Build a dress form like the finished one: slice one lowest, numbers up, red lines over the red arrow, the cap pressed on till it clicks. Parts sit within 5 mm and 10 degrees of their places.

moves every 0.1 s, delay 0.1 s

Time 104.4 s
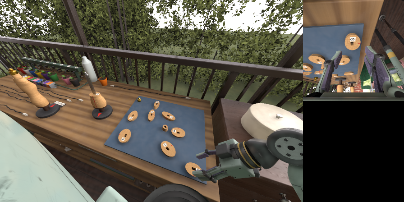C541 R549609287450586511465491407059e589597200

hold
R499502500
R497511501500501500500
R495520502
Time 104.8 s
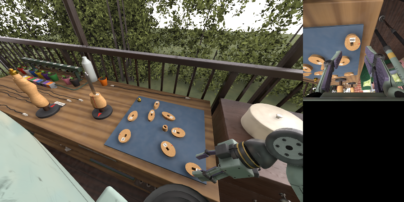C541 R548610287451586510465491407058e589597200

R495523501
R497520501
R499512500
R500504500e499499498
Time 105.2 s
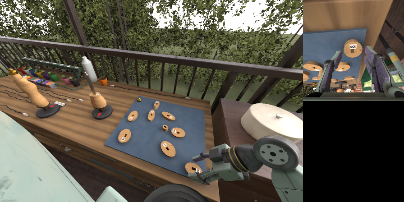C541 R547618287450586511465491407059e587604199

hold
R500499500500500500484
R500500500
hold
